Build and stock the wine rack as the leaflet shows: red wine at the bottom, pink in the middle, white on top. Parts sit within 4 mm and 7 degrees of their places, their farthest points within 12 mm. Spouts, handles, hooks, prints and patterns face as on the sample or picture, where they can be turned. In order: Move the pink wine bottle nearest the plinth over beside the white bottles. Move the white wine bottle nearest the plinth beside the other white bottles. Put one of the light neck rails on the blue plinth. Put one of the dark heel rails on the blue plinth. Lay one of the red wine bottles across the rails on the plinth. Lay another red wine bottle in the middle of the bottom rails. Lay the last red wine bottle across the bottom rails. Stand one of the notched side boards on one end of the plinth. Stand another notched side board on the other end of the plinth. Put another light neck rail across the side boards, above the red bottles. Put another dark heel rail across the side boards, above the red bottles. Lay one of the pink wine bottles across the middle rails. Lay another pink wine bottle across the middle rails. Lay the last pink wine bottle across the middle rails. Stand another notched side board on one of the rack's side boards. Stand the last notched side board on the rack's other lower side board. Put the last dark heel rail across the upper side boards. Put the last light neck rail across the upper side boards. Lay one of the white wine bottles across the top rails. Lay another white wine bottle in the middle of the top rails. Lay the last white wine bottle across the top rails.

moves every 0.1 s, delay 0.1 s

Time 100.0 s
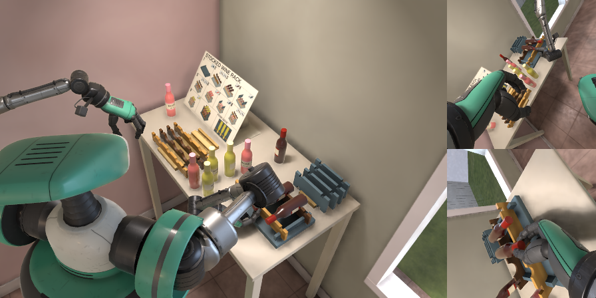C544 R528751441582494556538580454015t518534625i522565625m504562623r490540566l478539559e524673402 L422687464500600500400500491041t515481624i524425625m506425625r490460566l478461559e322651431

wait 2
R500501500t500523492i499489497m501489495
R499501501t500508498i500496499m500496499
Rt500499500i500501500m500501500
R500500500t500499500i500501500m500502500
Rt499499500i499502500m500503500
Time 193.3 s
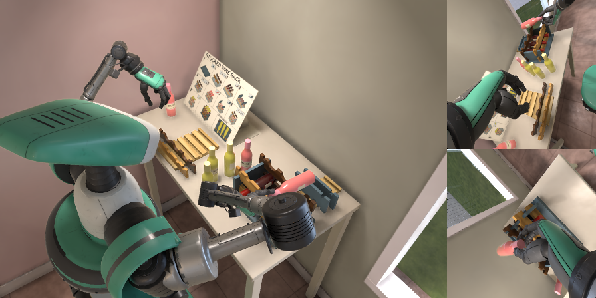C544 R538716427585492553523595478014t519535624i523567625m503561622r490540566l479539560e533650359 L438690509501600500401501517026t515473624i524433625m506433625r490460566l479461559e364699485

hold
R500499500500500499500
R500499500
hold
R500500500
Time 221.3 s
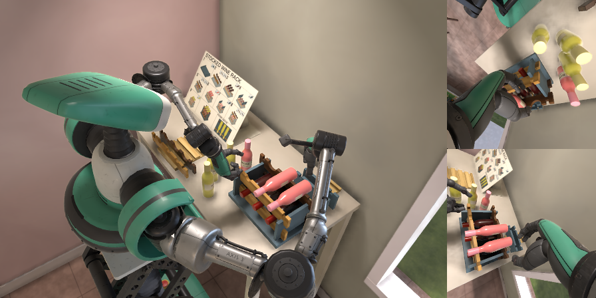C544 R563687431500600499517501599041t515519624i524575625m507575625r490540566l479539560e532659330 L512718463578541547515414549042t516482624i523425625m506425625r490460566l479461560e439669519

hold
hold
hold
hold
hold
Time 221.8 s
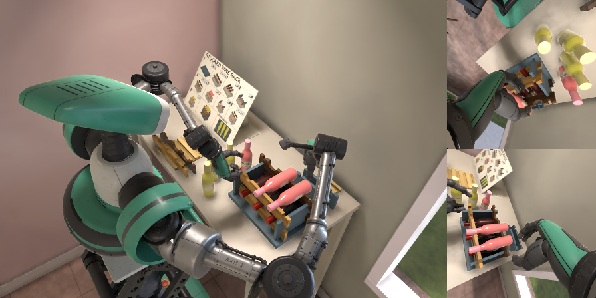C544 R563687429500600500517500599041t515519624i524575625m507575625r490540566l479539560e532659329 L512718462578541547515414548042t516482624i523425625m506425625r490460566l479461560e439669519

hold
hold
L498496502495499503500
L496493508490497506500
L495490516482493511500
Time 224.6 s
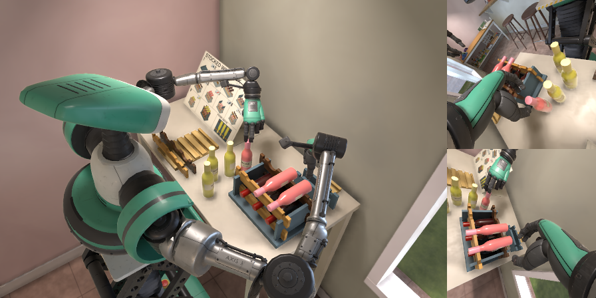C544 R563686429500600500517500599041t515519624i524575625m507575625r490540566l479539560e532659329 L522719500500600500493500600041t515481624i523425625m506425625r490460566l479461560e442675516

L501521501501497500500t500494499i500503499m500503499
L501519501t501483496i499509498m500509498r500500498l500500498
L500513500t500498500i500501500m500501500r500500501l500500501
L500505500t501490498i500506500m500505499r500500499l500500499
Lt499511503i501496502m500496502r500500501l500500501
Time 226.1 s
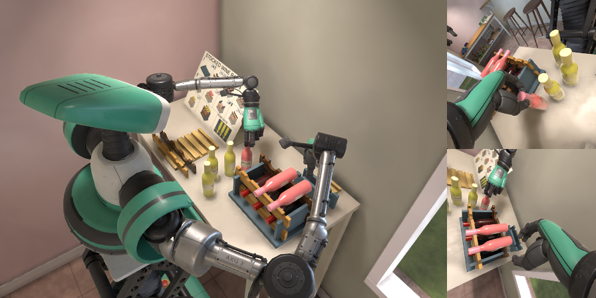C544 R563686429500600500517500599041t515519624i524575625m507575625r490540566l479539560e532659329 L522728501500600501490499600015t519466624i523435625m504437623r490460566l478461559e442678516

hold
Lt500472488
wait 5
L499499499
hold
hold
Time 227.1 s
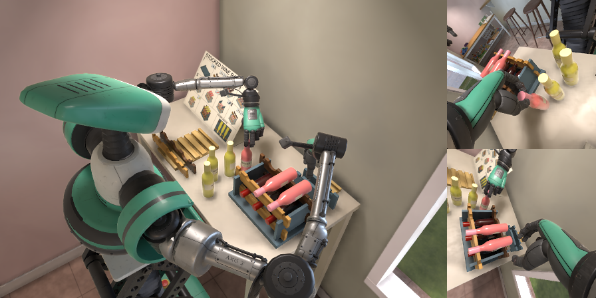C544 R563686429500600500517500599041t515518624i524575625m507575625r490540566l479539560e532659329 L522728501500600501490499600015t519466624i523435625m504437623r490460566l478461559e442678516

L500499500
L500498500
L500495500
L500488499
L500475498504502500500e500483502
L499462495510504500500
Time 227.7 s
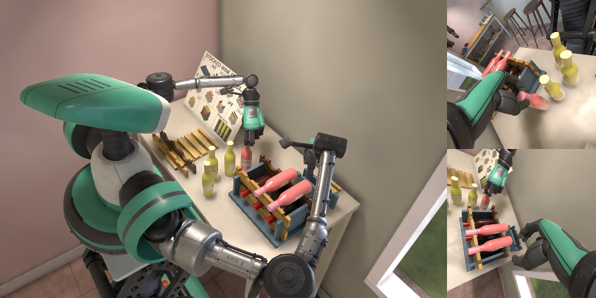C544 R563687429500600500517500599041t515519624i524575625m507575625r490540566l479539560e532659329 L522721501500600504492496600015t519466624i523435625m504437623r490460566l478461559e442675517

L498451488519509499500
L497447479527513497500
L496452469532515494500
L494461463533516492500
L493473457532516489500e506469491
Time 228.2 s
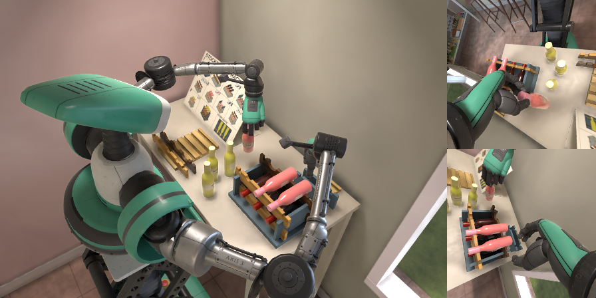C544 R563686429500600500517500599041t515519624i524575625m507575625r490540566l479539560e532659329 L521700491512588545510453588015t519466624i523435625m504437623r490460566l478461559e444659515

L492483455531516486500e506472490
L492494454528516484500e506477490
L492501456525517483500
L492510459523517481500
L493517463521516479500
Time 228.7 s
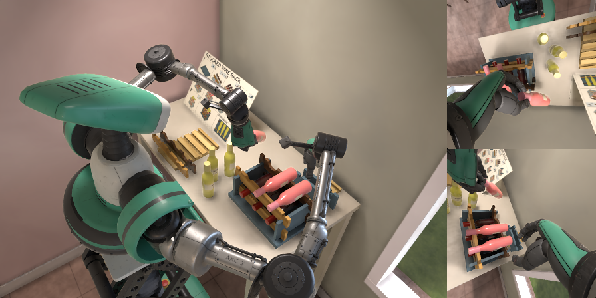C544 R563687429500600500517500599041t515519624i524575625m507575625r490540566l479539560e532659329 L519697468553545572509413548015t519466624i523436625m504437623r490460566l478461559e448648510

L494525468519516478500
L495531473517517477500
L495537479516517476500
L496538485514517477500
L497532491510514481500e512521495
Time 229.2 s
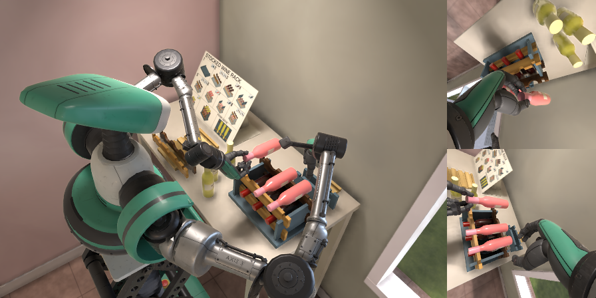C544 R563686429500600500517500599041t515519624i524575625m507575625r490540566l479539560e532659329 L517711456580503561485404524015t519466624i523436624m504437623r490460566l478461559e456651503

L499523496506509487500e506525500
L500512499503504493500e502519503
L500504501
L500500501501501499500
hold
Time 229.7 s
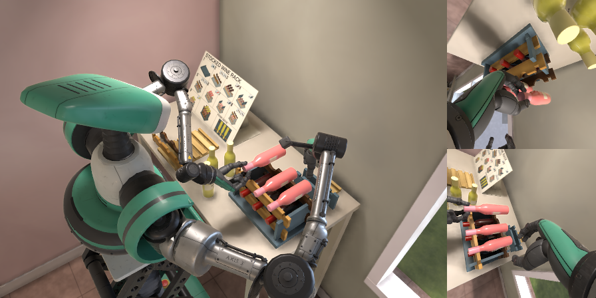C544 R563686429500600500517500599041t515519624i524575625m507575625r490540566l479539560e532659329 L517717455584490553476405521015t519466624i523436624m504437623r490460566l478461559e457659504

hold
L499503500501500500500
L499508500502500501500
L499515499503501503500e503514498
L499519499504502504500e501521501
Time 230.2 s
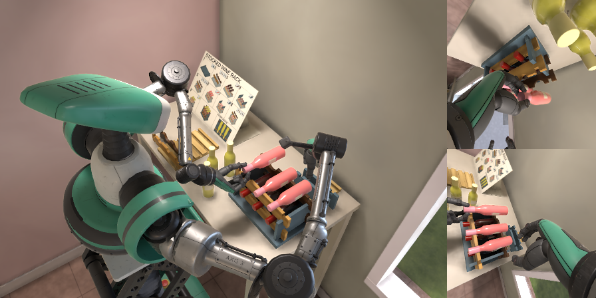C544 R563686429500600500517500599041t515518624i524575625m507575625r490540566l479539560e532659329 L517720455585491552478404519015t519466624i523436624m504437623r490460566l478461559e458661503

L499521500504502503500e499526503
L499519501503501502500e497527504
L499516500502500501500
L499512500
L499510499
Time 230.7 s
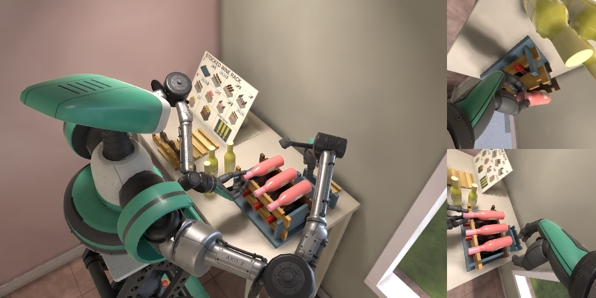C544 R563686429500600500517500599041t515518624i524575625m507575625r490540566l479539560e532659329 L517730455586492550483403515015t519466624i523436624m504437623r490460566l478461559e458671504

L500508499
L500506500
L500504500
hold
L500501500
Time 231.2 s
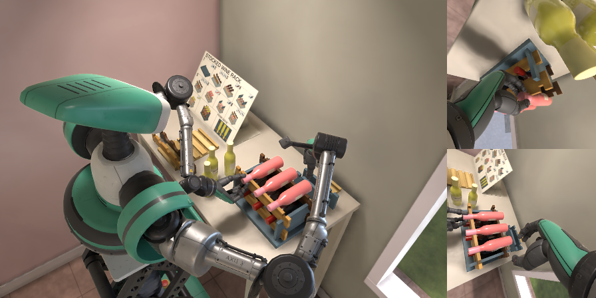C544 R563686429500600500517500599041t515519624i524575625m507575625r490540566l479539560e532659329 L517732455586492550482403515014t519466624i523436624m504438623r490460566l478461559e458673503

hold
hold
L500499499t500478492i498511497m501510495e498504502
Lt500492498i499504499m500503499e497508502
Lt500501500i500499500m500499500e496509503
L499500500t500501500i500499500
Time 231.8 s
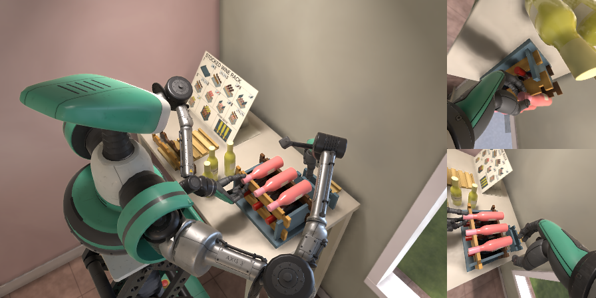C544 R563687429500600500517500599041t515519624i524575625m507575625r490540566l479539560e532659329 L517732454586492551482403515016t519467625i523435625m504437623r490460566l478461559e457676504

Lt500501500i500498500m500498500e497506502
Lt500502500i500498500m500498500
L500500501t499507499i500494500m500493500
Lt497515499i500490500m501488501
Lt497512500m501490502
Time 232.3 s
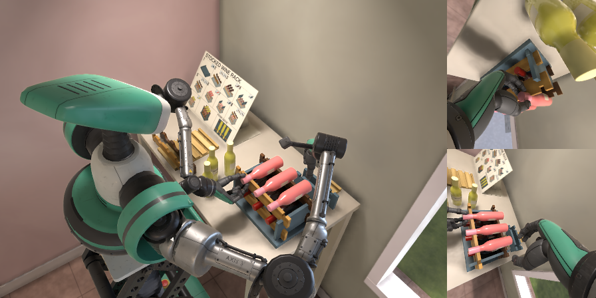C544 R563686429500600500517500599041t515518624i524575625m507575625r490540566l479539560e532659329 L517732455586492550482403515026t519472624i523430625m504432623r490460566l478461559e456677505

Lt497507500i500496501m502495502
R500500501t500502500i500497500m500498500 L499500499i500501500m501500501
R503500505500504500500t500503500i500498500m500499500 L496499498i500502500
R508501511500508500500t501515498i499493499m500493499r500500498l500500498 L493499496t499500500
R517503523500514500500t500503500i500498500m500497500r500499500l501500500 L488499494
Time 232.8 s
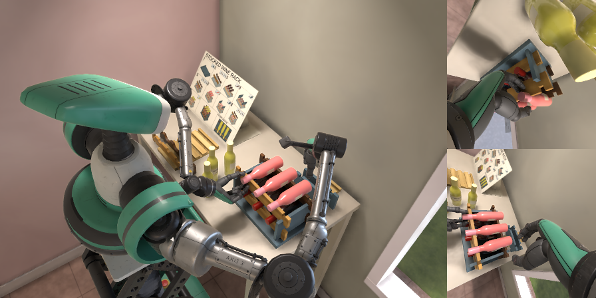C544 R564687431500600500522500597035t515523624i524572625m507573625r490540566l479539559e533659331 L515732454586492550482403515042t516481624i523425625m506425625r490460566l478461559e456677505

R525507533500520500500t500510498i499494499m500495499r500500499l500500499 L485499492
R530514540501522500500t499496501i500501501m500501501r500500501l500500501 L486499492
R531522542501522499500l500500501e512495539 L490499494
R530531540501520499500
R528537537500518499500
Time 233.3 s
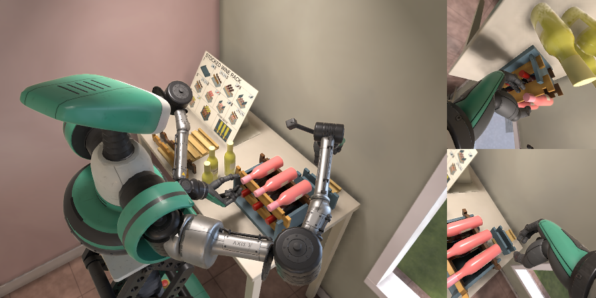C544 R578695449499600500555500584031t515525624i523570626m507571625r490540566l478539560e539657349 L510732451586492550482403515042t515481624i523425625m506425625r490460566l478461559e457679503

R524544532500516500500
R521548528501515499500t500499500 L500500500
R518553524501514499500
R515556520501512499500e501518529
R512558517500511499500e499520528
